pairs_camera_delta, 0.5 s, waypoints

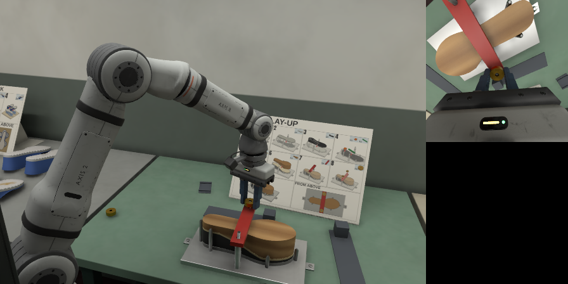R 102 164 954, -2 93 38, -76 -26 60, 31. Base. Camera 631, 2 -93 -38

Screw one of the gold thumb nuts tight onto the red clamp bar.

position x=-1 y=+1 z=+1 rotation rx=+0.0 ry=+2.5 rz=+1.0 grip=+10
